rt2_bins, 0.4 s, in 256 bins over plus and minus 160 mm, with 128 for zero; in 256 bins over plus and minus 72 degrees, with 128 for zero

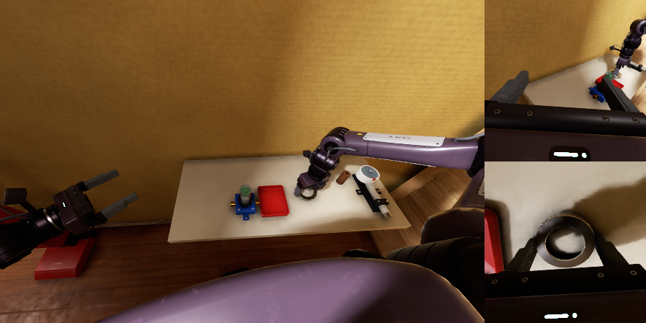R 401 -366 16, 0 0 -100, 10 -99 0, 86. L 422 242 261, 57 -80 -17, -81 -59 8, 110. Base. Camera 128 -18 642, 61 -15 -78, -23 -97 0

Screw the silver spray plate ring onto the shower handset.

0 128 128 134 128 128 129 80 128 128 128 128 128 128 0 128 128 128
